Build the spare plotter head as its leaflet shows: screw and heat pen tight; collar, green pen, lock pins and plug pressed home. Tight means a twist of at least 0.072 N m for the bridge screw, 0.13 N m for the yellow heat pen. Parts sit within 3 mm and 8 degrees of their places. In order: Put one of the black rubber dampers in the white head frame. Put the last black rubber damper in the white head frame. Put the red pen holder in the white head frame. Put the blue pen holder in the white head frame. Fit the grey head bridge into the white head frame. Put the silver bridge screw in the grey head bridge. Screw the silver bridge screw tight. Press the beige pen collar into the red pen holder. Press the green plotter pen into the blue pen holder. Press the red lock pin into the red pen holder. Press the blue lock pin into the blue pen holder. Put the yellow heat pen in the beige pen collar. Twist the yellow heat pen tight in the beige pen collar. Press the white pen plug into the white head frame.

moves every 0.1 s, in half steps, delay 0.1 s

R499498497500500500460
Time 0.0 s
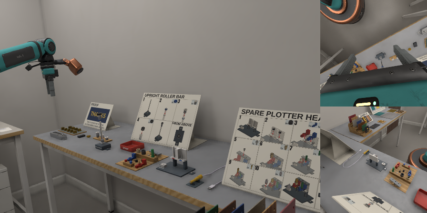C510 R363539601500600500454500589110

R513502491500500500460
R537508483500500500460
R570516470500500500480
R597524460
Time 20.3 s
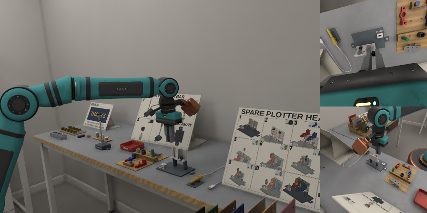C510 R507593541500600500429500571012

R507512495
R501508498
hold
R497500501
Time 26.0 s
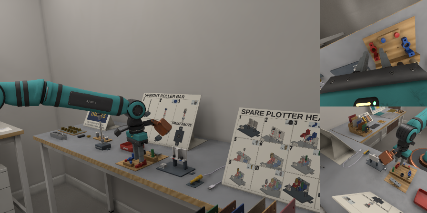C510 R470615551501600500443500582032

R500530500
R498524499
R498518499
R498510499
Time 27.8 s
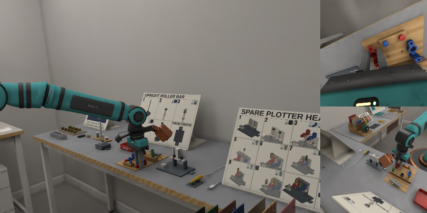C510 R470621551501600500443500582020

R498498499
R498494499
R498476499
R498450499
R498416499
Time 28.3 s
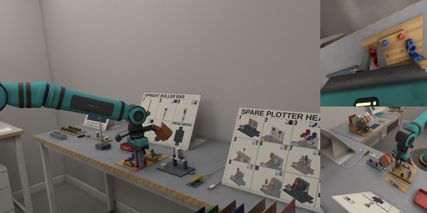C510 R470619551500600500443500582020

R501390498
R515376492
R535380483
R568410471
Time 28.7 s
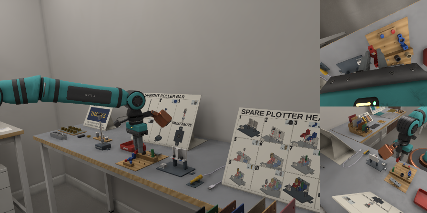C510 R471601550501600500443500582020

R593444460
R605476453
R603492452
R592496456
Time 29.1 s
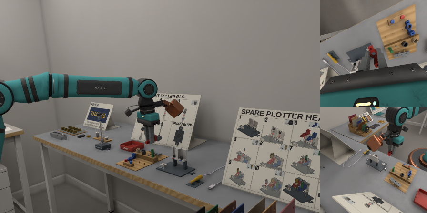C510 R489592543500600500443500582020

R580498463
R566502470
R552508476
R536514482
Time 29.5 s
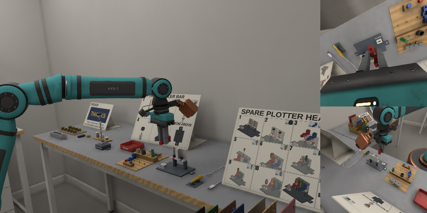C510 R500592538500600500443500582020

R520514490
R509512495
R503508499
R500504500
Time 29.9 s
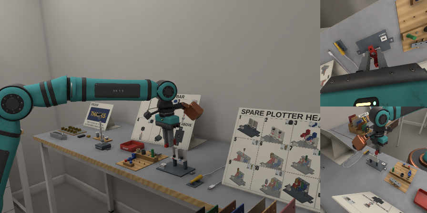C510 R504595536501600500443500582020

R498502499
hold
hold
hold
hold
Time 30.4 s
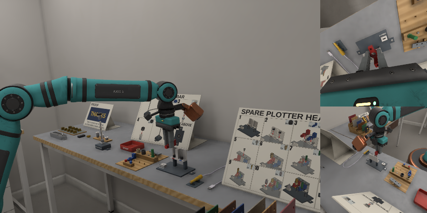C510 R504596536501600500443500582020

R497498501
hold
R496498503
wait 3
R496500500500502500500
R496504498
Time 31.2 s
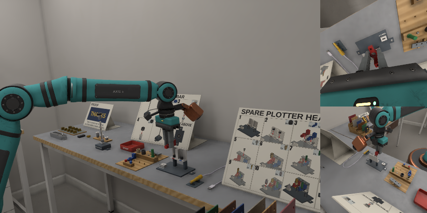C510 R504596536501600500443500582020

R496506498
R498506499501502498500
R497504501
R497504501
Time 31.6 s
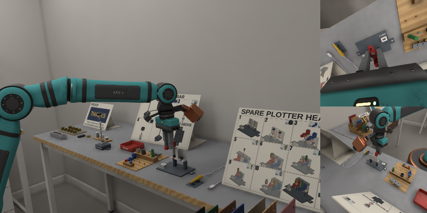C510 R504597536501600500444500583020

R497504501
R498506499
R498504499
hold
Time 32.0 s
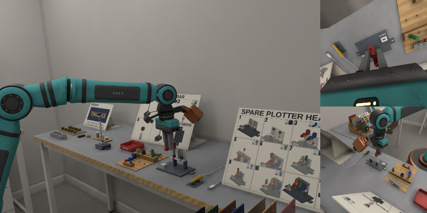C510 R504598536501600500444500583020

hold
hold
R497510501
R497522501
R497534501
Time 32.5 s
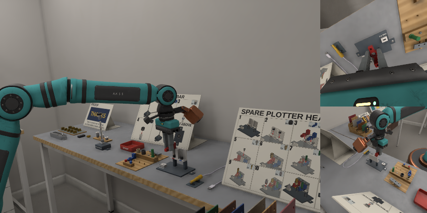C510 R504599536501600500444500583020

R498534499
R498528499
R498520499
hold
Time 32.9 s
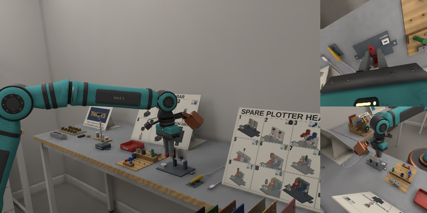C510 R504605536501600500444500583020

R497502501
hold
hold
R497498501499500502515
hold
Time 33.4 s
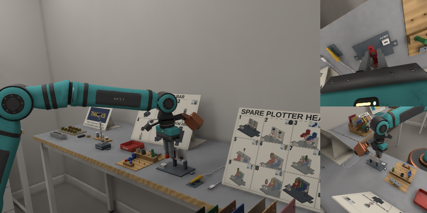C510 R504606536501600500445500583020

R497486501
R498464499500500500487
R491438505501498498500
R478418514501496498500
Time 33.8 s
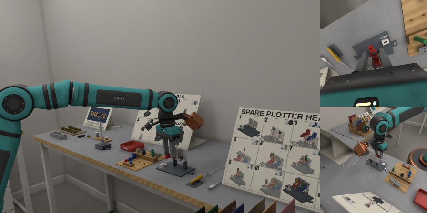C510 R504604536500600500444500583022

R452422530500490500500
R422448551500486500500
R397478566499480502500
R385494573500478500500
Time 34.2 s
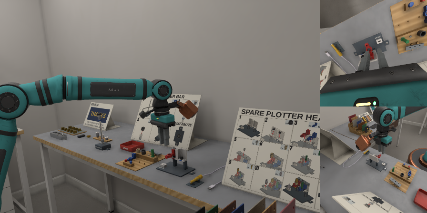C510 R495593542501600500440500580022

R384496575500478500500
R384498575500478500500
R384500575499476502500
R385506573501474503500
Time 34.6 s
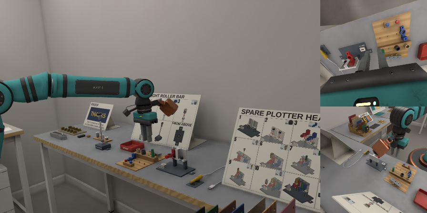C510 R478592553501600500431501572022

R394520567501476503500
R409538556502482501500
R431558542502488501500
R453568528
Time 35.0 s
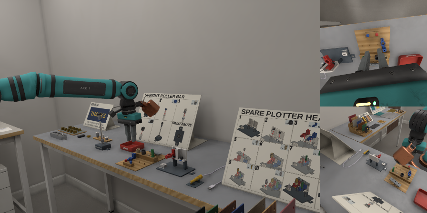C510 R460595565500600499421501562022

R474570516
R488564507
R495550502
R496538500
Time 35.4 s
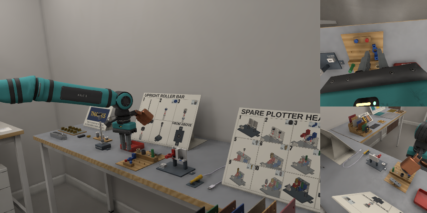C510 R454607569500600500420500560022

R498524499
R498514499
R499506497
R499502497
